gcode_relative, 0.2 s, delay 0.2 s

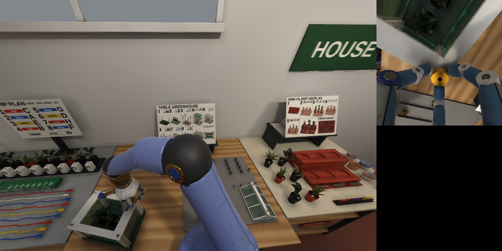R 326 370 183, 1 0 -100, 98 -20 1, 31, tips 0 -24 147, 20 12 146, -21 12 147. Base. Camera 27 143 805, 81 -8 -58, -9 -100 0

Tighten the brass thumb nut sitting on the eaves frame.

G91 G1 X0.1 Y0.0 Z0.8 A-0.5 B0.0 C23.4 S31.9
